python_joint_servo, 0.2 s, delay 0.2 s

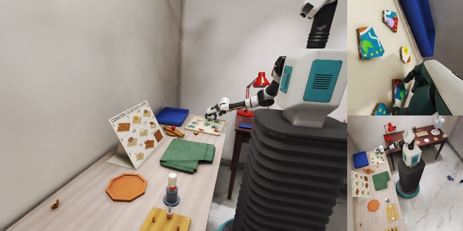R joints -7 48 65 19 -27 2, 350 -696 23, -6 -50 -87, 99 -12 0, 35, tips 15 12 124, 15 81 125, 6 44 75, -10 40 66, -21 39 60. Torso joints 416. Base. Camera 382 871 588, 18 -92 -34, -98 -20 4
arm.servo_j([-0.115, 0.839, 1.131, 0.335, -0.464, 0.026])
arm.gripper.move(0.035)
arm.move_thumb(0.015, 0.012, 0.124)
arm.move_index(0.015, 0.081, 0.125)
arm.move_middle(0.006, 0.044, 0.075)
arm.move_ring(-0.010, 0.040, 0.066)
arm.move_little(-0.021, 0.039, 0.060)
torso.move(0.416)
base.move(0.000, 0.000, 0.000)

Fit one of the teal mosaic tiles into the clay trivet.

arm.servo_j([-0.101, 0.826, 1.109, 0.334, -0.453, 0.008])
arm.gripper.move(0.033)
arm.move_thumb(0.015, 0.016, 0.124)
arm.move_index(0.015, 0.079, 0.125)
